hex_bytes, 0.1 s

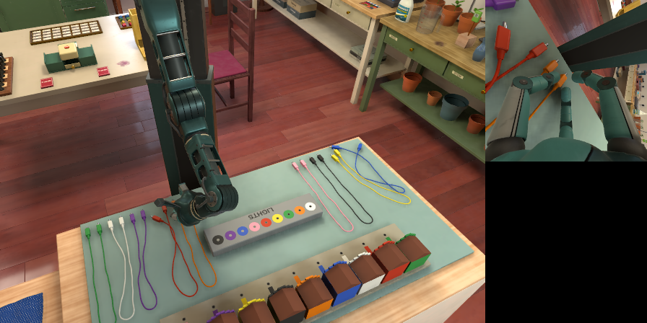R -175 821 678, -34 57 75, 68 -40 62, 23, tips 0 -20 152, 17 10 153, -17 10 153. Base. Camera 1708, 0 70 72, 100 0 0

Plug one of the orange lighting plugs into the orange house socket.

7EE7FB8147F68097FAD79800800800800800800800800800800800800
